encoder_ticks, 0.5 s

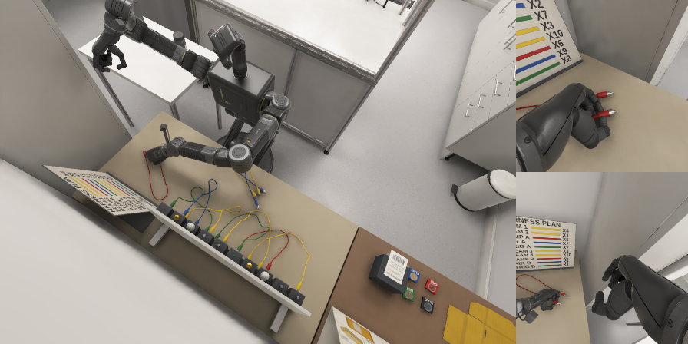R joints 155 60 -87 97 -88 111 -107, 425 -336 402, 16 23 -96, 82 -57 0, 13, tips 17 27 106, 17 66 108, 6 44 74, -10 40 66, -21 39 59. L joints 100 2 -102 82 -107 33 -108, 497 -225 -1, -27 -46 -85, -86 51 0, 2, tips 18 -33 106, 19 -57 107, 6 -44 73, -10 -40 65, -21 -39 58. Torso joints 173. Base. Camera 819 459 1105, -42 -15 -89, -51 86 9
3811,2728,1059,3153,1050,3313,833,13,17,27,106,17,66,108,6,44,74,-10,40,66,-21,39,59,3191,2074,885,2978,831,2420,815,2,18,-33,106,19,-57,107,6,-44,73,-10,-40,65,-21,-39,58,173,0,0,2048

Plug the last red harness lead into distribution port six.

3811,2728,1059,3153,1050,3313,833,13,17,27,106,17,66,108,6,44,74,-10,40,66,-21,39,59,3206,2077,895,2984,848,2431,809,0,19,-45,101,21,-46,101,6,-44,67,-10,-40,59,-20,-39,55,173,0,0,2048
